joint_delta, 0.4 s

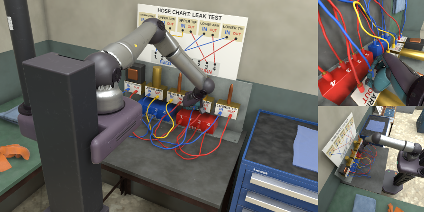R joints -2 81 -38 71 -75 -62 -19, 682 -111 121, 69 -13 -71, -14 94 -31, 3, tips 20 33 107, 19 58 109, 7 45 63, -10 43 56, -23 42 51. Torso joints 906. Base. Camera -553 -469 802, 80 36 -47, 44 -90 5

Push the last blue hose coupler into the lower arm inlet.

R496511482451456497581497t499522484i505474480m500500500r500500499l500500500
